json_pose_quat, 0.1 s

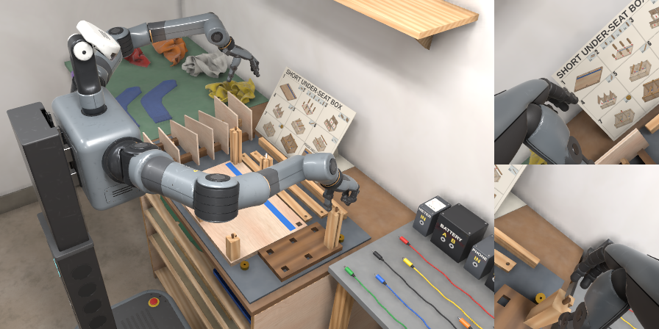R 593 -425 211, 0 0 -100, 100 0 0, 46, tips 17 15 123, 26 78 125, 6 78 125, -13 40 67. L 695 268 288, 0 1 -100, -100 10 0, 96, tips 17 13 122, 29 -106 123, 6 -107 125, -18 -107 121. Base. Camera -204 -1165 1196, 42 66 -62, 84 -54 1
{"right": {"position": [0.593, -0.425, 0.211], "rotation": [0.001, -0.707, -0.708, 0.002], "gripper": 0.046, "thumb": [0.017, 0.015, 0.123], "index": [0.026, 0.078, 0.125], "middle": [0.006, 0.078, 0.125], "ring": [-0.013, 0.040, 0.067]}, "left": {"position": [0.695, 0.268, 0.288], "rotation": [0.001, -0.671, 0.741, 0.002], "gripper": 0.096, "thumb": [0.017, 0.013, 0.122], "index": [0.029, -0.106, 0.123], "middle": [0.006, -0.107, 0.125], "ring": [-0.018, -0.107, 0.121]}, "base": [0.000, 0.000, 0.000]}

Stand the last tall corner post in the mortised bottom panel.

{"right": {"position": [0.592, -0.425, 0.207], "rotation": [0.000, -0.707, -0.708, 0.001], "index": [0.027, 0.078, 0.125], "middle": [0.006, 0.079, 0.125]}, "left": {"position": [0.694, 0.268, 0.289]}}
